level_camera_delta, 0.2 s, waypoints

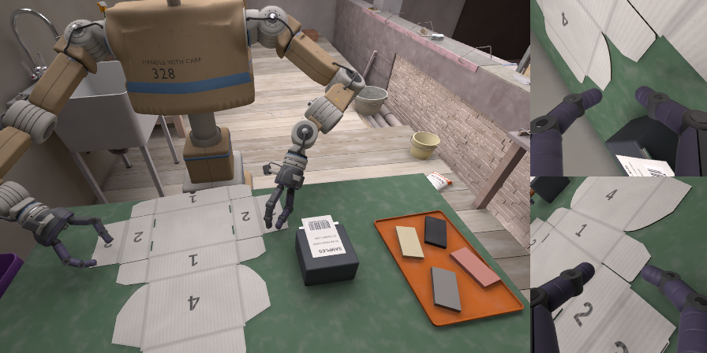R -429 543 369, 82 51 -26, -52 47 -71, 45, tips 0 -32 146, 0 30 147. L -2 537 431, -36 67 -65, 47 73 50, 32, tips 0 24 146, 0 -24 147. Base. Camera 615, -3 66 75, 100 5 0

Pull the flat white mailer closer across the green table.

R500518501500500500499t500500500i500500500 L500518500500499500501i500500500 B500500500
